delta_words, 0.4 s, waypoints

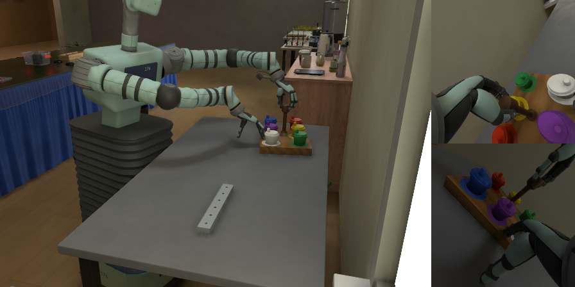R 148 532 1512, 3 100 -1, 99 -3 -10, 81, tips 13 -10 103, 18 89 104, 3 90 105. L 293 412 1543, -1 100 0, -82 -1 58, 25, tips 14 -21 104, 20 -58 105, 5 -58 105. Base. Camera 575, 0 35 94, 100 0 0

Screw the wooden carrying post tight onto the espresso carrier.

R down 7 near 2 tipleft 2t500500500i500500500m500498501 L right 3 down 1 tipnear 1 cw 43 close 15t502473490i498512497m500514495 B500500500
